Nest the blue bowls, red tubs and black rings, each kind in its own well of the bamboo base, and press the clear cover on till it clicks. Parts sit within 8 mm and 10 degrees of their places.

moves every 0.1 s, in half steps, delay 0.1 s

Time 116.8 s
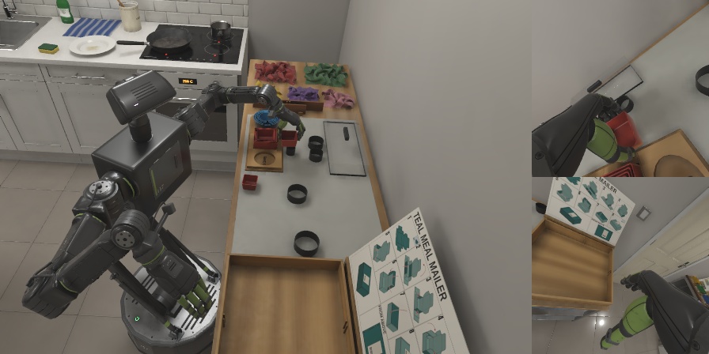C543 R463709367499600500590501457096t515488623i521606624m504606625r487607622l472604602e384709364 L536753579501600499400501500065t514494625i521415626m504414625r488414622l472418609e451733618

L419504564501504502500e413546486
L427506558501504502500e423538484
L445504544e443524486
L466504526501502502500e463516490
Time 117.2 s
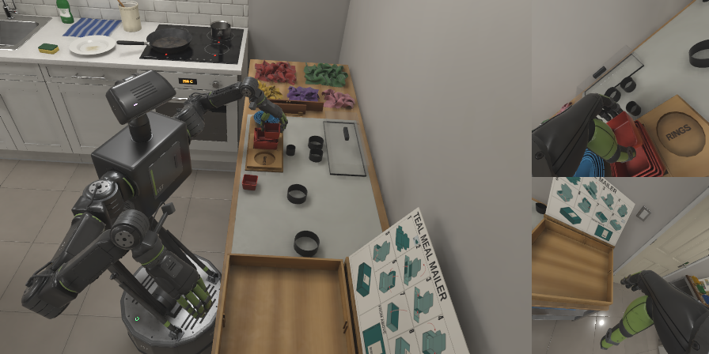C543 R463709367499600500590501457096t515488623i521606624m504606625r487607622l472604602e384709364 L518754592500600499400500503065t515494625i521415626m505414626r488414622l472418609e433744615

L485502511
L497500503
hold
hold
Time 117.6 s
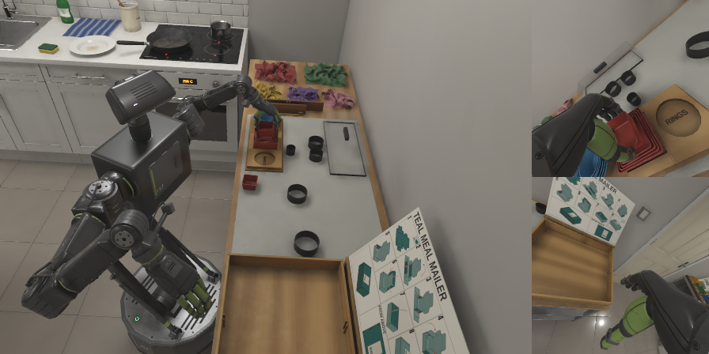C543 R463709367499600500590501457096t515488623i521606624m504606625r487607622l472604602e384709364 L513754596500600499400500504065t515494625i521415626m505414626r488414622l472418609e428746613

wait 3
L502500499
hold
L502498499
Lt501486499i499507499
hold
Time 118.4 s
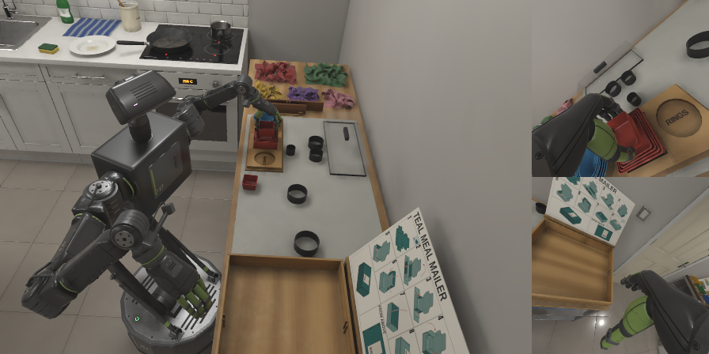C543 R463709367499600500590501457096t515488623i521606624m504606625r487607622l472604602e384709364 L514754596500600500400500504065t515494625i521415626m505414626r488414622l472418609e428746613

L499506498
L502518499501498497500
L502530499501496497500
L500538500
